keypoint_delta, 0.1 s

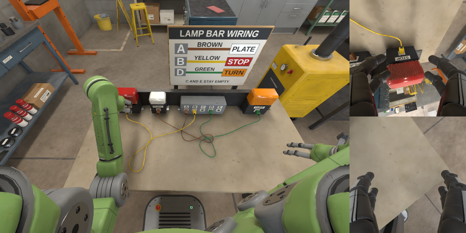R 538 544 177, 24 94 24, 79 -5 -62, 126, tips 18 -74 147, 18 74 147, -18 74 147, -18 -74 147. L -272 505 415, -21 86 47, -97 -23 -1, 83, tips 18 48 146, 18 -51 146, -18 -43 145, -18 44 145. Base. Head 0 54. Camera 1496, 0 81 58, 100 0 0

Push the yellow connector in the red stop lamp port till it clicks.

R500501500500499500500500500i500500500r500500500 L470460473516510501509497500t500497500i500500500m500499501r500500502 B500500500 E500500
